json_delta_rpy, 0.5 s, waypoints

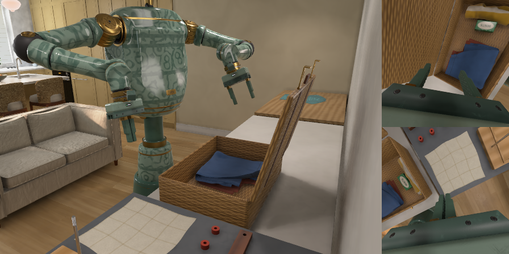R 360 -383 1110, 23 -1 -97, -4 -100 0, 3. L 449 133 1169, 44 0 -90, -86 -29 -42, 69. Base. Camera 1062 -855 1405, -65 70 -30, 73 68 -1

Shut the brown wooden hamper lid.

{"right": {"position": {"x": -0.8, "y": 0.0, "z": -0.2}, "rotation": {"roll": -0.1, "pitch": 0.5, "yaw": 0.0}, "grip": 0.06}, "left": {"position": {"x": 145.9, "y": -37.6, "z": 126.2}, "rotation": {"roll": 4.2, "pitch": -6.2, "yaw": -2.7}}}
